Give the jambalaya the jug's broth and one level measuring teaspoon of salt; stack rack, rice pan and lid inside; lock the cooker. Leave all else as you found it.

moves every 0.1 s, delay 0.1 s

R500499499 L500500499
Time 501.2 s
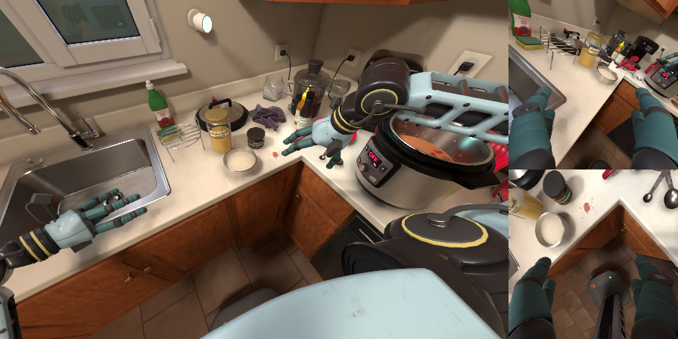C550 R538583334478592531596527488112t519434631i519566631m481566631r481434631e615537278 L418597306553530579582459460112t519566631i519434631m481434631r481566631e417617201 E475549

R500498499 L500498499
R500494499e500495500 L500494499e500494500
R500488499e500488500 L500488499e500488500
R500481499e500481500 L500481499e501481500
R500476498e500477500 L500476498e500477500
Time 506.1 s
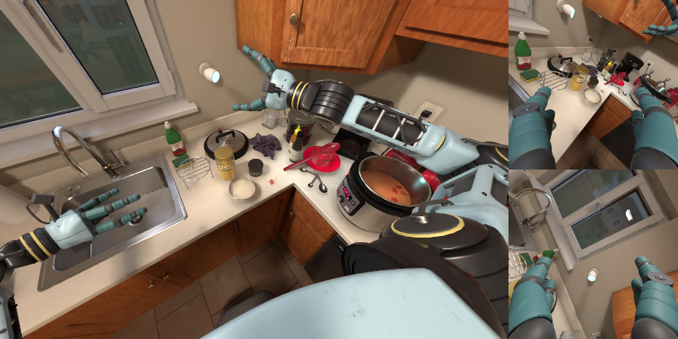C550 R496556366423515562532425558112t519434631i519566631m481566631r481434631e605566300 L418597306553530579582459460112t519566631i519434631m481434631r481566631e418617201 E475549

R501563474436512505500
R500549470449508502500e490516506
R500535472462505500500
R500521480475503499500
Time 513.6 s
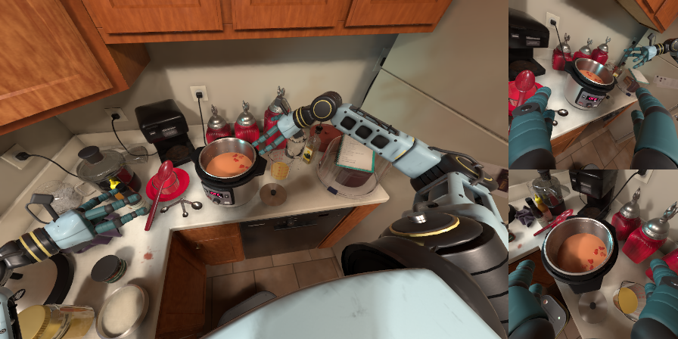C550 R515601376435569531544501590112t519419622i519579623m481579623r481421623e601574302 L418597306553530579582459460112t519566631i519434631m481434631r481566631e418617201 E475549

R542546538t500500499i500502499m500502499r500498499
R542547536
R542549534t500498499i500503498r500497498
R540550533
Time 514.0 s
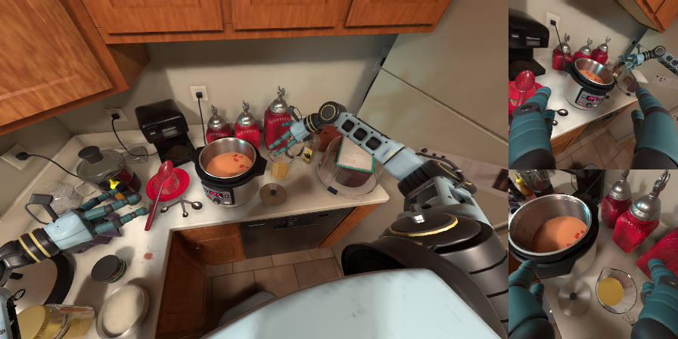C550 R528615388436570530543501590112t519420622i519580623m481580623r481420623e598579302 L418597306553530579582459460112t519566631i519434631m481434631r481566631e418617201 E475549

R537550531
R525544523 L500500498
R511535512
R502522504
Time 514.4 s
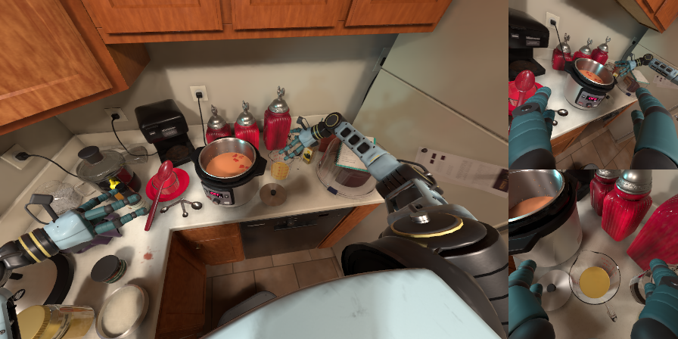C550 R540634398435570530543501590112t519419622i519581622m481581622r481419622e588586306 L418597305553530579582459460112t519566631i519434631m481434631r481566631e418617200 E475549

hold
R499502499 L500499498
hold
hold
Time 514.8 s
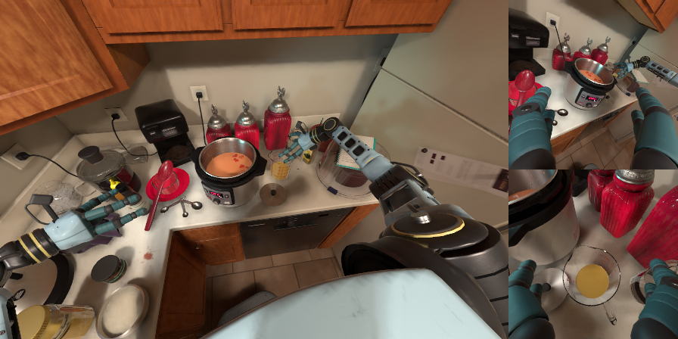C550 R540636399436571531544500590112t519419622i519581622m481581622r481419622e587587307 L418597305553530579582459460112t519566631i519434631m481434631r481566631e418617201 E475549

hold
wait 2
L500499497
hold
hold
